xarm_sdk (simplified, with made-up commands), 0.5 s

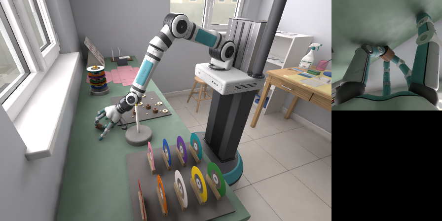R 811 46 33, 77 -18 -61, 60 -14 79, 23, tips 0 -20 146, 93 -29 143, 11 15 146, -12 16 146, -89 -28 145. Base. Camera 720 864 606, -29 -79 -54, -94 33 2
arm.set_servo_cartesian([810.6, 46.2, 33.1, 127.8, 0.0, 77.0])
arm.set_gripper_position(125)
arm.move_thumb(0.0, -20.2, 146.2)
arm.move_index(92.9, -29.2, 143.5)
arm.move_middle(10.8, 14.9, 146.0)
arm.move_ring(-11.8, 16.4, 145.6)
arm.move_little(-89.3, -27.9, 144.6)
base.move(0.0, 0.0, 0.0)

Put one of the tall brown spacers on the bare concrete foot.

arm.set_servo_cartesian([809.8, 46.1, 30.6, 127.9, 0.1, 77.0])
arm.set_gripper_position(123)
arm.move_thumb(0.0, -24.2, 145.2)
arm.move_index(90.2, -29.6, 144.4)
arm.move_middle(9.9, 13.4, 146.2)
arm.move_ring(-9.9, 13.4, 145.6)
arm.move_little(-89.0, -29.0, 144.5)
base.move(-0.1, 0.1, 0.0)
